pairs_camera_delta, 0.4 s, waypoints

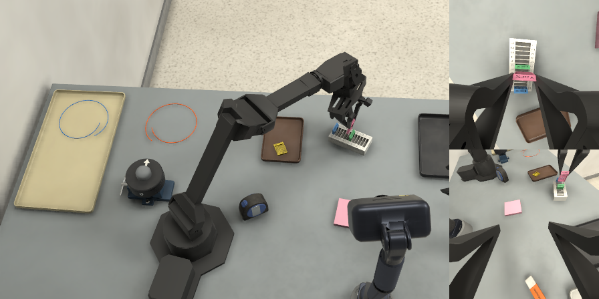R 516 69 1415, -68 18 71, 37 -75 54, 66. L 331 -75 1637, 18 65 73, -52 70 -50, 27. Camera 1449, -11 -54 -83

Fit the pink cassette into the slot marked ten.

R: position x=+0 y=+0 z=+0 rotation rx=+0.0 ry=+0.1 rz=+0.0 | L: position x=-16 y=-2 z=+18 rotation rx=+0.3 ry=-1.9 rz=+0.9 grip=-10
